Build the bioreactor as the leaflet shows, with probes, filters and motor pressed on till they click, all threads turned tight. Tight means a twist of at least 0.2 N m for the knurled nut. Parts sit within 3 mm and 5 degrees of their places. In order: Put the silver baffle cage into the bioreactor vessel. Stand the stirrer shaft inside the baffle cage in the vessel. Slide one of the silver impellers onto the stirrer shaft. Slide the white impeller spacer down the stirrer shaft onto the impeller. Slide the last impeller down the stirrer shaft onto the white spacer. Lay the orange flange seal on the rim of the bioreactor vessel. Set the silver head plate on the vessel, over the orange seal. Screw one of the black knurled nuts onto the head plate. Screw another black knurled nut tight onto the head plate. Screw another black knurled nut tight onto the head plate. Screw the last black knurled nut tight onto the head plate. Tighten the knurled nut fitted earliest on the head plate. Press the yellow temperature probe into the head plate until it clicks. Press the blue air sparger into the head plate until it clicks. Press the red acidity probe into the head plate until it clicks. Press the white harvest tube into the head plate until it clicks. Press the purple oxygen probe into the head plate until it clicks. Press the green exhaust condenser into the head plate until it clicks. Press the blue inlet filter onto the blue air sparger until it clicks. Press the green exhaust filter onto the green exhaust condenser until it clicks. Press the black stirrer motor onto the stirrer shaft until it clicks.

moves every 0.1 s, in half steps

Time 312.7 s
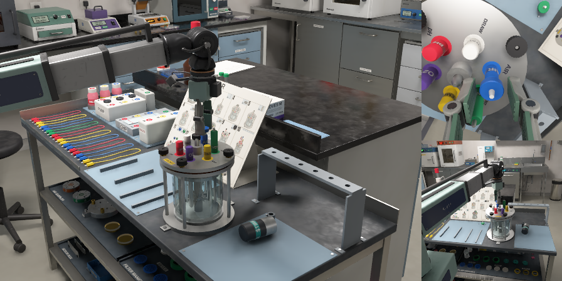C523 R489618557500600500540500591037e465565549

hold
hold
R502490500
R502482500
R502474500
R502474500
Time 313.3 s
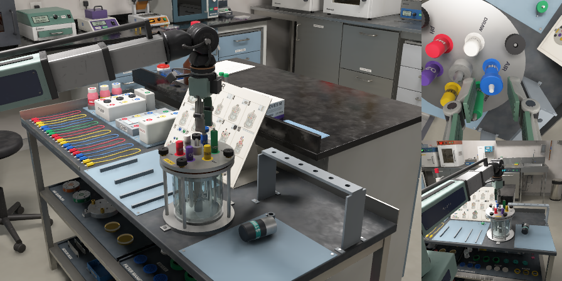C523 R489616557500600500540500591038e466563548

hold
R500490500
hold
R500500500500500500463
R500500500
